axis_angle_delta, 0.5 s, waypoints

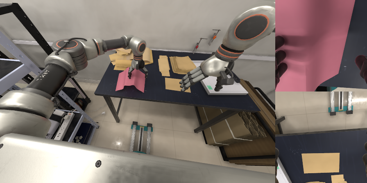R 426 -230 1010, 0 0 -100, 0 100 0, 126, tips 0 -75 145, 23 74 147, 0 74 147, -23 74 147. L 654 76 833, 0 0 -100, 2 -100 0, 105, tips 0 62 145, 23 -60 146, 0 -61 147, -23 -61 147. Camera 125 10 1318, 61 8 -79, 13 -99 0

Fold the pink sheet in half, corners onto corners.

right position: 0.0 0.0 0.0
left position: 0.3 2.9 4.6; rotation: 0.10 0.93 -0.35 0.1; gripper: 10.5; thumb: 0.0 0.1 0.0; index: 0.0 0.0 0.0; middle: 0.0 0.0 0.0; ring: 0.0 0.1 0.0
